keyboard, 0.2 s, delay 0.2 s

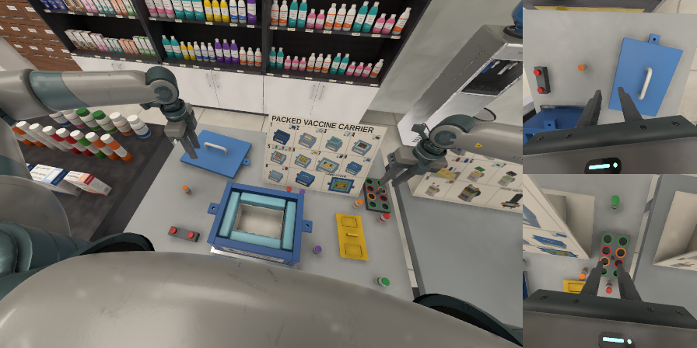R 484 578 325, -1 100 -1, 98 1 -19, 34. L -254 516 429, 0 100 0, 2 0 100, 40. Base. Camera 695, 0 85 53, 100 0 0

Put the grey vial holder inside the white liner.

-
